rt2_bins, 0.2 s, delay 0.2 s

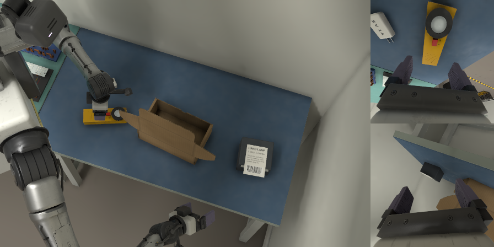R 441 -449 116, 85 16 -51, -47 66 -59, 94. L 283 62 105, -12 5 -99, -38 -92 0, 80. Base. Camera 185 -723 1780, 20 33 -92, 90 -43 4

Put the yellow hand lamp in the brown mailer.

0 128 128 128 128 128 128 0 125 128 111 127 129 128 38 128 128 128
